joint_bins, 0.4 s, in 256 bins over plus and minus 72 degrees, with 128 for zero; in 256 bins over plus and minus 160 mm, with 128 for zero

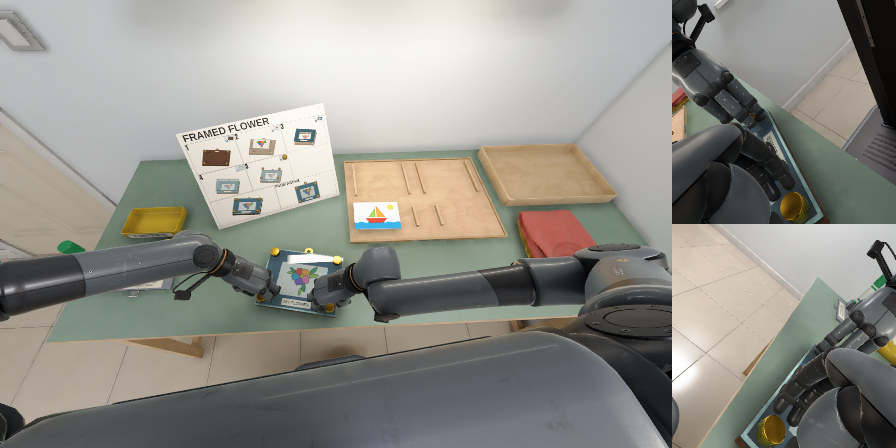R joints 26 57 -81 128 33 -37 -1, 303 -24 806, 1 0 -100, 11 99 0, 31, tips 17 23 123, 26 71 125, 6 70 125, -13 41 64. L joints 48 70 -86 118 100 -39 -70, 357 155 806, -1 1 -100, 32 95 1, 31, tips 16 -23 124, 26 -70 124, 6 -71 124, -13 -41 67. Torso joints 728. Base. Head -9 57. Camera 120 -11 1470, 54 -8 -84, -16 -99 0

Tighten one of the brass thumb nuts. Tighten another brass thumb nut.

129 128 127 128 130 128 126 82 128 128 128 128 128 128 128 128 128 128 128 129 128 128 128 128 128 128 128 81 128 128 128 128 128 128 128 128 128 128 128 128 128 128 128 128 128 128
